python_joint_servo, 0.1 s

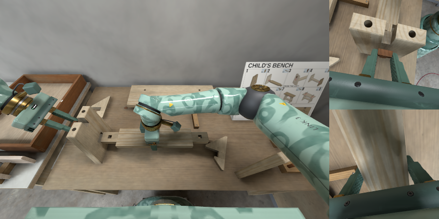R joints 81 6 -95 99 -142 105 -28, 378 42 845, 1 -1 -100, -100 0 -1, 80. L joints 89 89 -91 113 -79 80 -100, 378 334 956, -1 -62 -79, -100 1 0, 27. Torso joints 299. Base. Head 0 52. Camera 157 0 1328, 61 0 -79, 0 -100 0
right.servo_j([1.417, 0.099, -1.661, 1.730, -2.480, 1.838, -0.494])
right.gripper.move(0.080)
left.servo_j([1.550, 1.552, -1.587, 1.974, -1.387, 1.395, -1.740])
left.gripper.move(0.027)
torso.move(0.299)
base.move(0.000, 0.000, 0.000)
head.move(0.002, 0.908)

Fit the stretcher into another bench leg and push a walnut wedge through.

right.servo_j([1.420, 0.089, -1.659, 1.721, -2.477, 1.839, -0.496])
right.gripper.move(0.069)
left.servo_j([1.496, 1.530, -1.617, 1.972, -1.381, 1.296, -1.729])
left.gripper.move(0.000)
